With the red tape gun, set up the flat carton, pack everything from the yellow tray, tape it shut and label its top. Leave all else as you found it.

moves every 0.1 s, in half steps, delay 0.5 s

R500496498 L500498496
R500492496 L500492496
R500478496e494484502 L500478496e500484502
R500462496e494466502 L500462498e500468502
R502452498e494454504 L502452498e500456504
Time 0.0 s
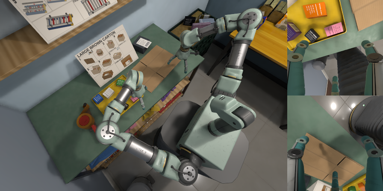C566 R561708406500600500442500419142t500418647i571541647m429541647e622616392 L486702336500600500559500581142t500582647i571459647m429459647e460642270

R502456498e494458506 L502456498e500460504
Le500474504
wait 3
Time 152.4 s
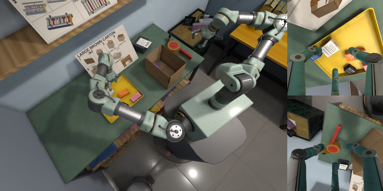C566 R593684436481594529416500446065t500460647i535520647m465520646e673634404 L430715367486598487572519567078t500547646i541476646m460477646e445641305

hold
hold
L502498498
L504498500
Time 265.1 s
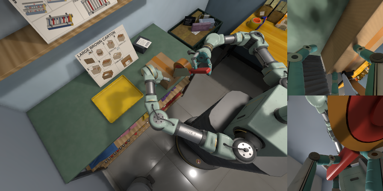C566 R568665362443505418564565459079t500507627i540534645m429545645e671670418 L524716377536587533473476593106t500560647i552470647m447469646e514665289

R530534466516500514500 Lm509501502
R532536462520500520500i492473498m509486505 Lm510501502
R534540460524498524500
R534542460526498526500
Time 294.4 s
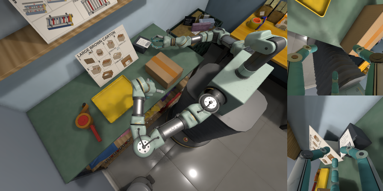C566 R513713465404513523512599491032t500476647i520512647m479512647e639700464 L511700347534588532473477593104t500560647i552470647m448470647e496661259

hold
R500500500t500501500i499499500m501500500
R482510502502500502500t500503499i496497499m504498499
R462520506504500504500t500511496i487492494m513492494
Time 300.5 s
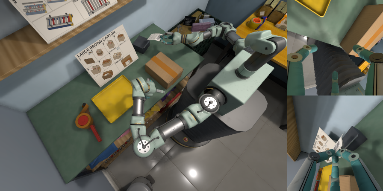C566 R529694457406517529515598491000t500491646i506503646m494504646e649691468 L511700347534588532473476593104t500560647i552470647m448470647e496661259

R602488538500526500500
R602488540500526500500
R600488540500526500500
R596488538500526500500
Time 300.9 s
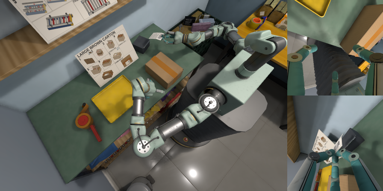C566 R534694459407517532515598490000t500491646i506503646m494504646e651691468 L511700347534588532473476594104t500560647i552470647m448470647e496661259

R572490528
R544492514502512500500
hold
hold
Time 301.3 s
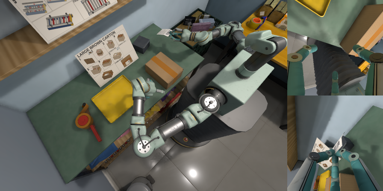C566 R549692465412518544514598488000t500491646i506503646m494504646e663690468 L511700347534588532473476593104t500560647i552470647m448470647e496661259

R502498500
hold
hold
B495504500
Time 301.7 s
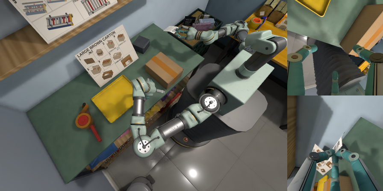C566 R560691470417517553513598487000t500491646i506503646m494504646e672688467 L511700347534588532473476593104t500560647i552470647m448470647e496661259

B487511500
B476519500
B467526500
B459533500
B454538499
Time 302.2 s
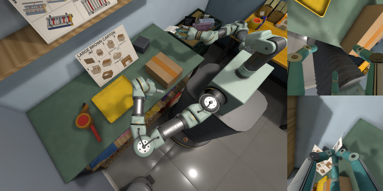C566 R560691470417517553513598488000t500491646i506503646m494504646e673689466 L511700347534588532473477594104t500560647i552470647m448470647e496661259

B449541499
B447542499
B447543500
B449542500
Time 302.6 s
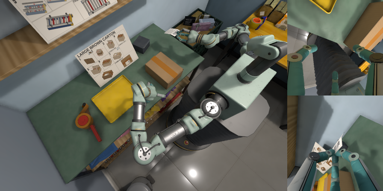C566 R561692460417517553513598487000t500491646i506503646m494504646e674689456 L512700337534589531473477594104t500560647i552470647m448470647e497661248

B452539500
B458534500
B465528500
B474521500
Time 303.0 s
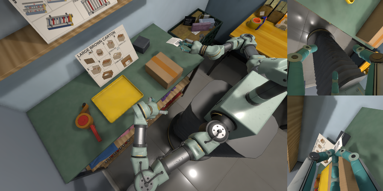C566 R563691433417517554513598488000t500491646i506503646m494504646e676689430 L514700311534588532474476594104t500560647i552470647m448470647e498661223

B484513500
hold
hold
hold
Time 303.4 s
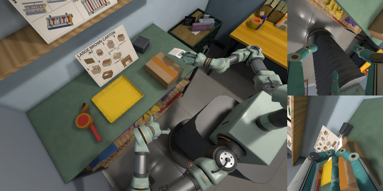C566 R565691407417517554513598488000t500491646i506503646m494504646e677689404 L515700285534588532474476593104t500560647i552470647m448470647e500661198

hold
hold
hold
hold
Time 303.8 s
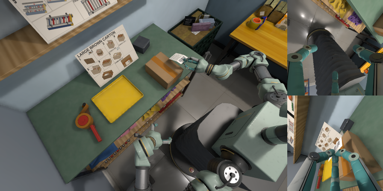C566 R565691397417517554513598488000t500491646i506503646m494504646e678689395 L516700275534588532474476593104t500560647i552470647m448470647e500661189

hold
hold
hold
hold
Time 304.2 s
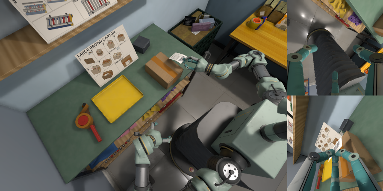C566 R565691399417517554513598487000t500491646i506503646m494504646e678689395 L516700276534588532474477594104t500560647i552470647m448470647e501661188

R498496500
R478498508
R454498516
R436498524
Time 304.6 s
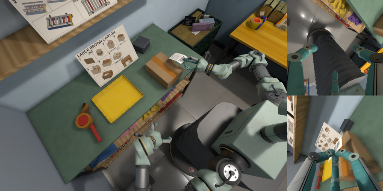C566 R565691399417517554513598487000t500491646i506503646m494504646e678689395 L516700276534588532474476594104t500560647i552470647m448470647e500661188

R426498528
R424496528500500502500
R428496526
R448496518
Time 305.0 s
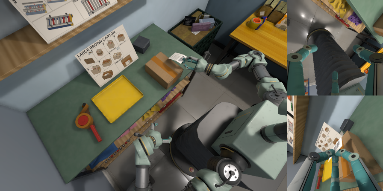C566 R564691399417517554512598488000t500491646i506503646m494504646e677689395 L516700276534588532474476594104t500560647i552470647m448470647e500661188

hold
R490498504
hold
R502498500
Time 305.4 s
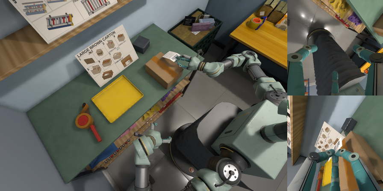C566 R552691403417517554512598487000t500491646i506503646m494504646e668690396 L516700276534588532474477594104t500560647i552470647m448470647e500661188

hold
R502502500
R502522500
R502544500
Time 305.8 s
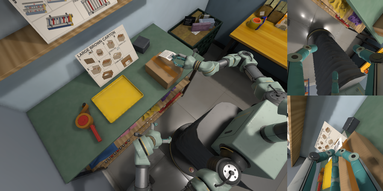C566 R547691405417517554512599487000t500491646i506503646m494504646e662691397 L516700276534588532474476594104t500560647i552470647m448470647e501661188

R502558498498500498500
R504556500494500494500
R504542496486500488500
R506530496476500480500
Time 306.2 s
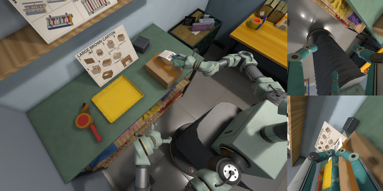C566 R547691405417517554512599487000t500491646i506503646m494504646e662691396 L516700276534588532474476594104t500560647i552470647m448470647e501661188

R508520494470500472500
R510514492466500468500
R508510494464500464500
R506506494462500464500
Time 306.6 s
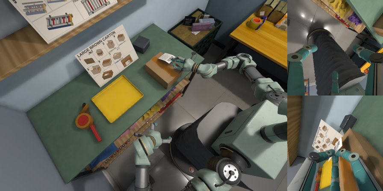C566 R547700405417519553513598486000t500491646i506503646m494504646e662694395 L516700276534588532474476594104t500560647i552470647m448470647e501661188

R504504498462500464500
R502502498462500464500
R500502502462500464500
R500502502460500464500
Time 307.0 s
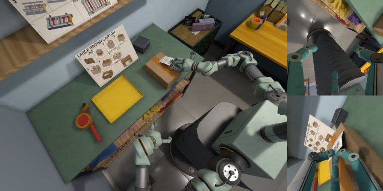C566 R548704405421538549526592472000t500491646i506503646m494504646e661690397 L516700276534588532474476594104t500560647i552470647m448470647e501661188

R498502502460500464500
R498502502462500466500
R500500500472500476500
hold
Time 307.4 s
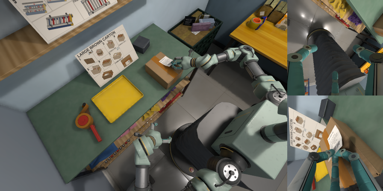C566 R548706404431560539542578454000t500491646i506503646m494504646e657680399 L516700276534588532474476594104t500560647i552470647m448470647e501661188

hold
hold
hold
hold
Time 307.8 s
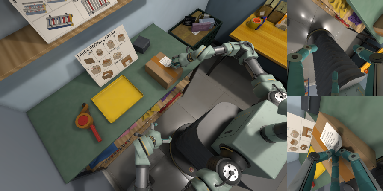C566 R548708405444579525555558440000t500491646i506503646m494504646e651672400 L516700276534588532474477594104t500560647i552470647m448470647e501661188

Rt500506497i492496495m507495495
Rt500502499i497499498m502498498
Rt500499500i501500500m499500500
Rt500498500i502501500m498501500
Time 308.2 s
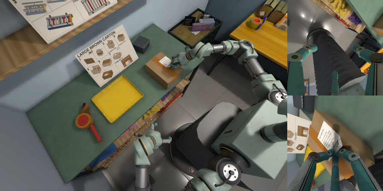C566 R548708404447582521557553438000t500491646i506503646m495504646e649669400 L516700276534588532474476594104t500560647i552470647m448470647e501661188

Rt500496500i503501500m497502500
Rt500496500i503502500m495502500
Rt500492500i507504500m490505501
Rt500495500m488505501
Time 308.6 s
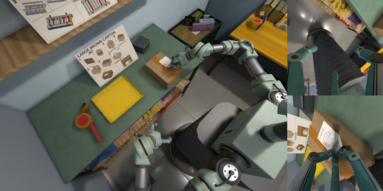C566 R548708404447582521557553438000t500491646i507504646m494504646e649669400 L516700276534588532474476594104t500560647i552470647m448470647e501661188

Rm487505502
Rm490504502
Rt500500501i501501500m492502502
hold
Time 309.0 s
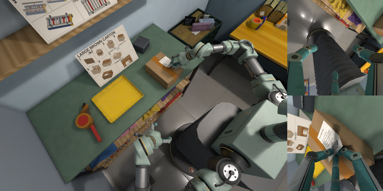C566 R548708404447582521557553438006t500487646i510505646m493505645e649669400 L516700276534588532474476594104t500560647i552470647m448470647e501661188

hold
R506496494t500494500i505503500m490504501
R512496488
R516496482
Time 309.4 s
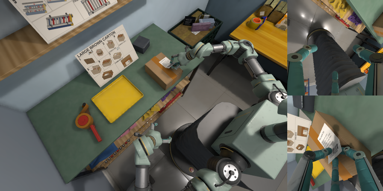C566 R548708404447582521557553438021t500482646i515508647m483511646e649669400 L516700276534588532474476594104t500560647i552470647m448470647e501661188

R520496482
R520496482m504499500
R522494482m506498500
R522492480502500500500
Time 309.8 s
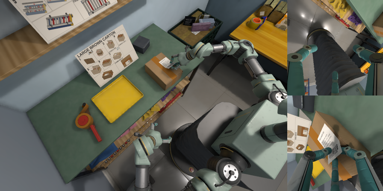C566 R548708404447582521557553438027t500479647i517510646m479512646e649669400 L516700276534588532474477594104t500560647i552470647m448470647e501661188

R524488476504500502500
R526484472506500504500
R526482472506500506500
R522484480504500506500
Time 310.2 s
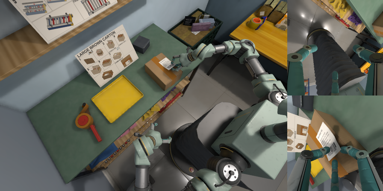C566 R551707401447582521557553438035t500476647i520512646m474514647e651669400 L516700276534588532474476594104t500560647i552470647m448470647e501661188

hold
hold
hold
hold
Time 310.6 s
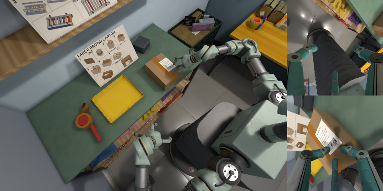C566 R554706398446581523557555439032t500476647i520512647m479512647e653668400 L516700276534588532474476594104t500560647i552470647m448470647e501661188

hold
hold
R478494512510502494500t500498500i502501500m499501500
R454490526520506488500
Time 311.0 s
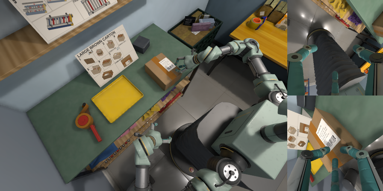C566 R556705396444579524556557440032t500476647i520512647m479512647e656668400 L516700276534588532474476594104t500560647i552470647m448470647e501661188

R432488538530508484500
R424490546532508484500i501501500
R422498560524506488500
R424506574
R428514584
R434520586
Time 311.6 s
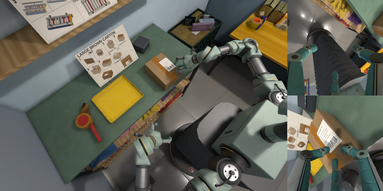C566 R554704397446580527556558441034t500475647i522512647m478513647e652667400 L516700276534588532474476594104t500560647i552470647m448470647e501661188

R452524564
R472524538
R490526514
R498524506
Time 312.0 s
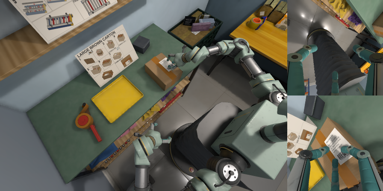C566 R541704406453579540559561447036t500474647i522513647m478513647e637665398 L516700276534588532474476594104t500560647i552470647m448470647e501661188

R502516502
hold
R504496500
R506484494
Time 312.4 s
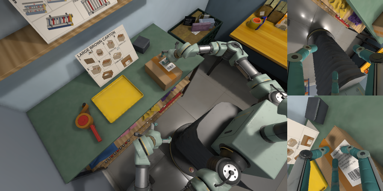C566 R532708417454579540559561447036t500474647i523513647m478513647e630668396 L516700276534588532474477594104t500560647i552470647m448470647e501661188

R526478472
R544478450
R546488450
R534504464
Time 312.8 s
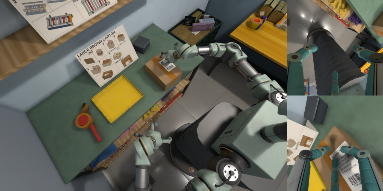C566 R532710418454579541559562448035t500474647i522512646m478512646e630670396 L516700276534588532474476594104t500560647i552470647m448470647e501661188

R516516484
R506524494
R502518498
R502508498
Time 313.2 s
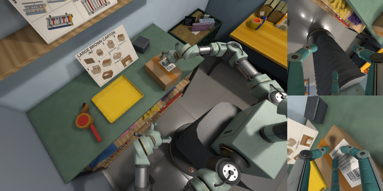C566 R534708415454579541559562448035t500474647i522513646m478513647e632668396 L516700276534588532474477594104t500560647i552470647m448470647e501661188

R504496498
R508484494
R526478472i500503501m498503501
R544476450
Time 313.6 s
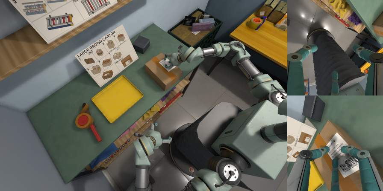C566 R538710411454579541559562448035t500474647i522513646m478513647e635669397 L516700276534588532474476594104t500560647i552470647m448470647e501661188

R544488450i500501500m499500500
R532504466i500499500
R516518484i500499500
R506524496m501500500
